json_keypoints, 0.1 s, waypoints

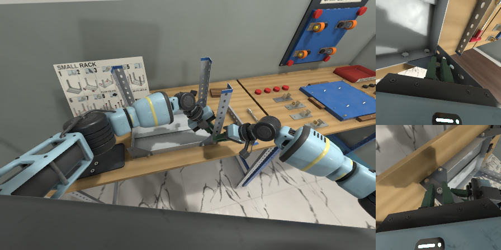R 510 -96 74, 26 65 -72, -22 76 61, 18. L 545 -80 79, -5 -65 -76, 24 -74 63, 12. Base. Head 5 49. Camera 143 6 575, 66 5 -75, 8 -100 0
{"right": {"points": [479.0, -174.0, 160.5, 514.0, -110.8, 62.7, 505.5, -81.6, 86.0]}, "left": {"points": [551.1, -2.0, 170.1, 548.3, -92.2, 89.4, 540.8, -68.5, 69.5]}, "base": [0.0, 0.0, 0.000], "head": [0.081, 0.850]}

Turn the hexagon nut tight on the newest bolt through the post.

{"right": {"points": [462.7, -115.7, 182.3, 515.6, -112.2, 72.9, 504.9, -75.7, 75.6]}, "left": {"points": [551.8, -1.7, 170.6, 547.2, -87.1, 85.7, 542.6, -72.1, 73.3]}, "base": [0.4, -0.4, 0.000], "head": [0.095, 0.850]}
